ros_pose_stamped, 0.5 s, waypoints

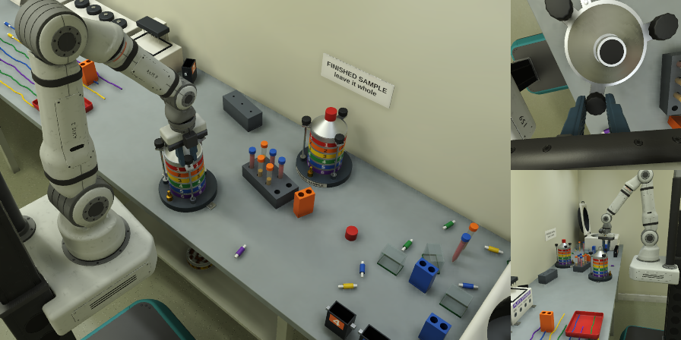R 362 20 202, 1 0 -100, 99 -14 1, 25. Base. Camera -170 -842 1203, 46 51 -72, 75 -67 0
pose: {position: {x: 0.3621, y: 0.0205, z: 0.2019}, orientation: {x: 0.754, y: 0.657, z: 0.003, w: 0.005}}
gripper: {position: 0.0252}
base: {forward: 0.0000, left: 0.0000, turn_left: 0.000}

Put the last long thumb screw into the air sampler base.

pose: {position: {x: 0.3621, y: 0.0209, z: 0.1899}, orientation: {x: 0.754, y: 0.657, z: 0.003, w: 0.005}}
gripper: {position: 0.0003}
base: {forward: 0.0001, left: 0.0000, turn_left: 0.000}
